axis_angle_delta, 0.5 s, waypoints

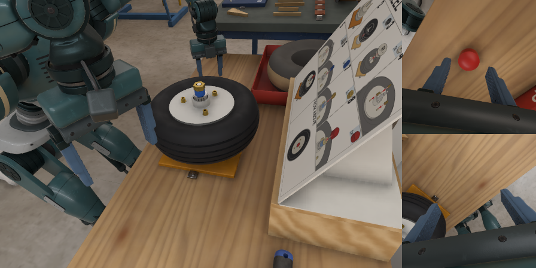R 460 -311 255, 1 0 -100, -50 -87 -1, 97. L 408 285 50, 0 0 -100, 89 46 0, 57. Base. Camera 685 -541 529, -29 70 -65, 95 30 -10

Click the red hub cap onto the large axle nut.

right position: 0.0 0.1 0.0
left position: 0.0 0.0 -3.6; gripper: 5.5
base: -0.1 0.0 0.0
